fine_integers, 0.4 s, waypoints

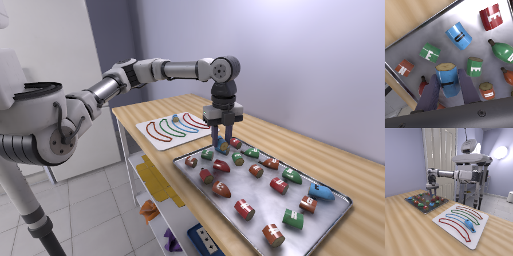R 675 -82 86, 1 0 -100, 96 -28 1, 32. Base. Camera 326 -458 379, 49 76 -43, 84 -55 -2
67536,-8151,8609,25115,18793,42,3211,0,0,0

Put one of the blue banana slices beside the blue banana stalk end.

68989,6722,8623,24466,19829,10,3149,-16,-24,-2
